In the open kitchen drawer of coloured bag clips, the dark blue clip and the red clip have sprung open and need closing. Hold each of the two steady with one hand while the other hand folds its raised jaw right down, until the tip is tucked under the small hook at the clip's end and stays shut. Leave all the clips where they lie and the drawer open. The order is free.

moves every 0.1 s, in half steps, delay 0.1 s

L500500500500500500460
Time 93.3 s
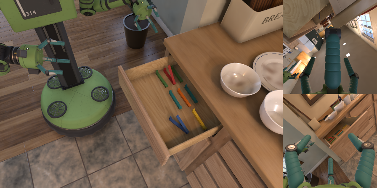C558 R438645376600507500499506400102e342692404 L519662445537507408593491537102e433683508

L500502484505502497460
L500508459513504493460
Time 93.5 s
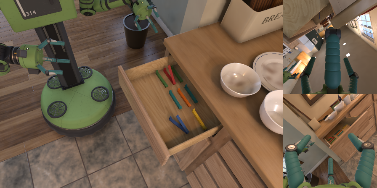C558 R438645376600507500499506400102e342692404 L519662445537507408593491537094e433683508

L502512425524506488460
L504518400533510484460
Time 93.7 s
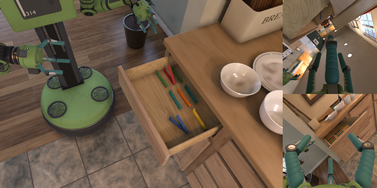C558 R438645376600507500499506400102e342692404 L519663442536510407593487535054e434683508

L505518386537512483460
L506520381539514482470e605512482
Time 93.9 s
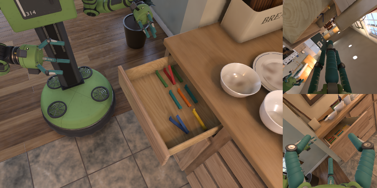C558 R438645376600507500499506400102e342692404 L519664433534517408593480531017e439684508

L506518381541514482500e616512469
L506518381541516482500
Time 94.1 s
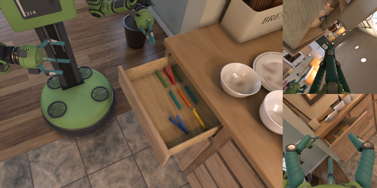C558 R438645376600507500499506400102e342692404 L520666423532525409593472524002e447685508

L506516383540516480500
L507518385541518482500
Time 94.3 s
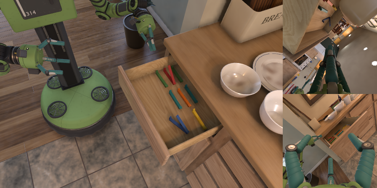C558 R438645376600507500499506400102e342692404 L520667413529534411592465517002e457686504

L507516385541518482500
L509516385539520482500
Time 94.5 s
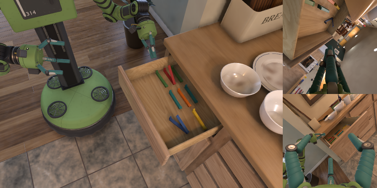C558 R438645376600507499499506400102e342692404 L521669404527543413591459507002e468686499

L508516383539520482500
L506516383539520482500
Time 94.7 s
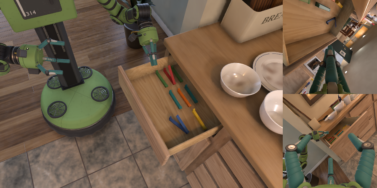C558 R438645376600507499499506400102e342692404 L521670394524551417589454498002e479684493

L507516385539520482500
L507516385539522482500
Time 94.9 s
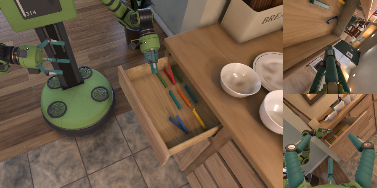C558 R438645376600507499499506400102e342692404 L522672384522558422586450487002e488680484

L507516385539522482500
L504514384537522483500
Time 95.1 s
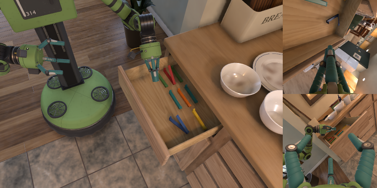C558 R438645376600507499499506400102e342692404 L522673375521565427582448476002e495677475

L504514384537522483500
L502514384537522483500
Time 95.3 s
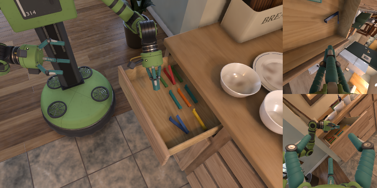C558 R438645376600507499499506400102e342692404 L523674365520572433578447466002e500672464

L501512397533520484500
L500508418527516485500
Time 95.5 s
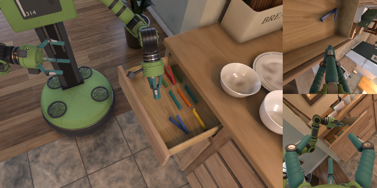C558 R438645376600507499499506400102e342692404 L523676356520578440573447456002e501668452

L499524445518512489500
L497552470
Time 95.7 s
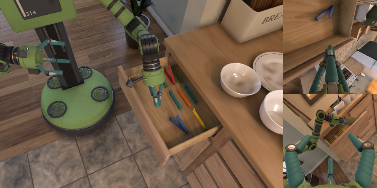C558 R438645376600507499499506400102e342692404 L523676349520581445568448449002e501663443

L490572486
L487570491500500500500
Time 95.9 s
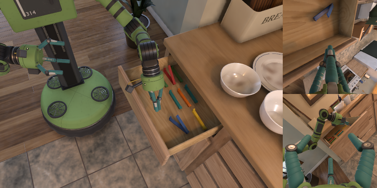C558 R438645376600507500499506400102e342692404 L523681346521582447566449446002e500662439

L486548493
hold
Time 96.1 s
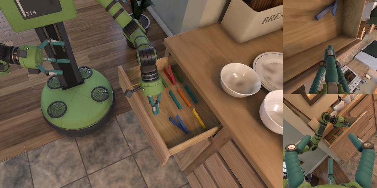C558 R438645376600507500499506400102e342692404 L522687346521582447566449446002e498665440

L496508499
hold
